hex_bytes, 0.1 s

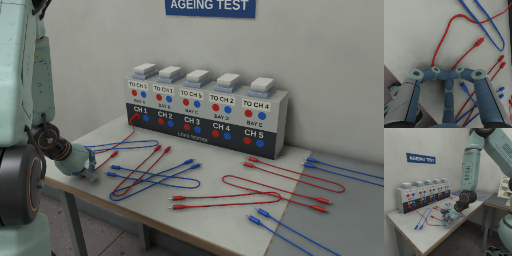R -326 536 823, 22 81 54, 96 -29 4, 0, tips 0 -6 134, 5 3 135, -6 6 134. Base. Camera 546, -1 43 90, 100 3 0

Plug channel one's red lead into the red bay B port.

800800800800800800FFF80078D82687384D82679A840826800800800
